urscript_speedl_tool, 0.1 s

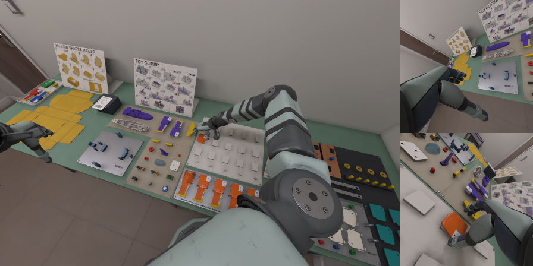R 13 714 491, -4 100 -3, -93 -2 37, 65, tips 13 0 105, 20 78 105, 5 79 105, -8 34 55. L -425 359 213, 0 100 0, 52 0 -85, 81, tips 13 10 103, 18 -89 104, 3 -89 105, -11 -90 102. Base. Head -31 54. Camera 748, 0 81 58, 100 0 0

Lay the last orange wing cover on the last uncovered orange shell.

speedl(in_tool([0.002, 0.000, 0.031, -0.03, -0.08, 0.04]), a=5) # right
rq_move(51) # right
set_thumb([0.000, 0.015, 0.000]) # right
set_index([0.000, -0.021, 0.000]) # right
set_middle([0.000, -0.021, 0.000]) # right
set_ring([0.000, 0.000, 0.000]) # right
speedl(in_tool([0.000, 0.000, 0.000, 0.00, 0.00, 0.00]), a=5) # left
rq_move(0) # left
set_thumb([0.000, 0.000, 0.000]) # left
set_index([0.000, 0.000, 0.000]) # left
set_middle([0.000, 0.000, 0.000]) # left
set_ring([0.000, 0.000, 0.000]) # left
set_base([0.000, 0.000, 0.00])
set_head([0.00, 0.00])
